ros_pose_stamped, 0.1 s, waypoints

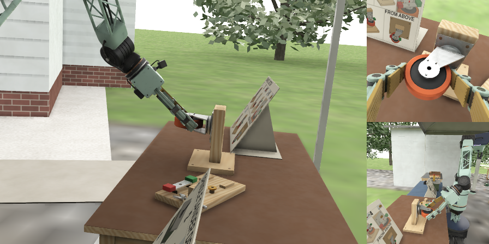R 940 271 137, 61 -41 -67, -56 -83 0, 101. Base. Camera -33 -762 450, 66 72 -22, 74 -66 7
pose: {position: {x: 0.9396, y: 0.2709, z: 0.1371}, orientation: {x: 0.874, y: -0.269, z: 0.388, w: 0.118}}
gripper: {position: 0.1007}
base: {forward: 0.0000, left: 0.0000, turn_left: 0.000}

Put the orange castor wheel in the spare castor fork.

pose: {position: {x: 0.9396, y: 0.2714, z: 0.1379}, orientation: {x: 0.873, y: -0.263, z: 0.393, w: 0.120}}
gripper: {position: 0.1227}
base: {forward: 0.0000, left: 0.0000, turn_left: -0.001}
